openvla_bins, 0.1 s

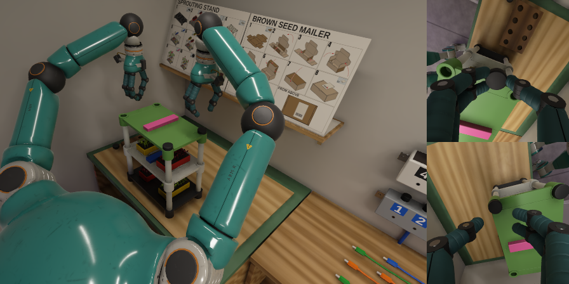R -32 -102 795, -9 82 56, -82 27 -51, 39, tips 0 -29 145, 12 28 147, -12 28 146. L -279 -177 950, -9 82 56, 42 -48 77, 20, tips 0 19 145, 12 -18 146, -12 -19 146. Base. Camera 768, 8 -82 -57

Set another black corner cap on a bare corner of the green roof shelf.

128 128 128 128 128 128 79 128 128 128 128 128 128 128 128 128 142 126 130 127 128 128 11 128 128 128 128 128 128 128 128 128 128 128 128
